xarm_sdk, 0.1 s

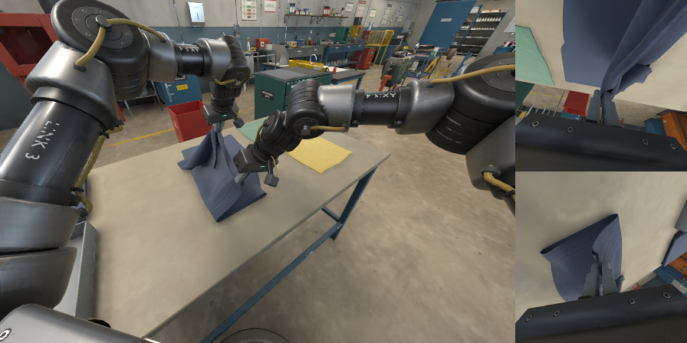R 501 149 938, 5 54 -84, -66 65 37, 6. L 705 294 993, 37 38 -85, -72 69 0, 5. Base. Head 12 40. Camera 134 18 1293, 75 16 -64, 21 -98 0
right.set_servo_cartesian([500.7, 148.5, 938.0, 156.2, 23.1, -144.1])
right.set_gripper_position(48)
left.set_servo_cartesian([704.7, 294.0, 993.3, -179.7, 32.1, -133.9])
left.set_gripper_position(37)
base.move(0.0, 0.0, 0.0)
head.move(11.9, 40.0)

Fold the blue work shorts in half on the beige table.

right.set_servo_cartesian([494.5, 165.6, 938.8, 156.2, 23.0, -142.1])
right.set_gripper_position(49)
left.set_servo_cartesian([693.6, 319.1, 994.1, -179.7, 32.1, -131.9])
left.set_gripper_position(46)
base.move(0.0, 0.0, -1.4)
head.move(12.1, 40.0)
